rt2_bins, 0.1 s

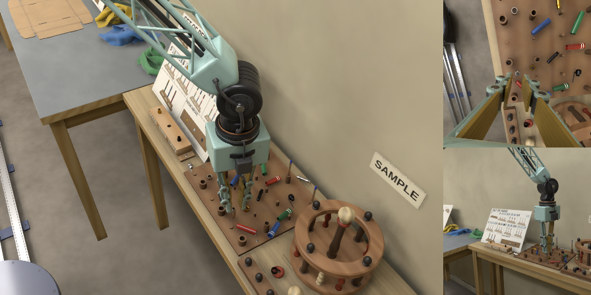R 772 -393 86, 0 1 -100, 97 -26 0, 23. Camera 453 -895 869, 35 61 -71, 87 -49 0

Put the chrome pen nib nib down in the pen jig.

0 128 128 128 128 128 128 222
